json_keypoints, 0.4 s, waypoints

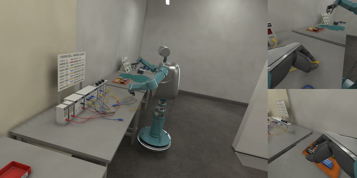R 516 -402 233, -22 63 -75, 94 34 0, 11, tips 15 28 124, 15 66 125, 6 43 74. L 352 210 42, -40 -54 -74, -80 60 0, 0, tips 16 -36 124, 17 -57 125, 7 -44 64. Base. Camera 50 1962 694, 16 -94 -31, -97 -22 14
{"right": {"points": [543.3, -476.8, 322.2, 501.7, -407.0, 232.5, 531.1, -396.3, 232.7], "thumb": [14.6, 28.1, 124.4], "index": [15.0, 65.8, 125.3], "middle": [6.1, 43.0, 74.2]}, "left": {"points": [400.1, 274.5, 131.7, 344.2, 216.2, 42.4, 360.3, 204.1, 42.5], "thumb": [16.1, -35.6, 123.7], "index": [16.6, -57.2, 124.6], "middle": [6.8, -44.1, 64.1]}, "base": [0.0, 0.0, 0.000]}

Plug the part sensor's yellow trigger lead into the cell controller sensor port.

{"right": {"points": [543.5, -476.4, 322.1, 501.7, -406.7, 232.4, 531.4, -395.9, 232.6], "thumb": [14.8, 28.7, 124.2], "index": [14.6, 65.4, 125.2], "middle": [5.7, 43.3, 73.8]}, "left": {"points": [400.1, 274.5, 151.7, 344.2, 216.1, 62.4, 360.3, 204.2, 62.5], "thumb": [17.0, -47.9, 119.4], "index": [18.5, -44.4, 119.5], "middle": [6.8, -44.9, 62.9]}, "base": [-0.4, 0.3, 0.000]}
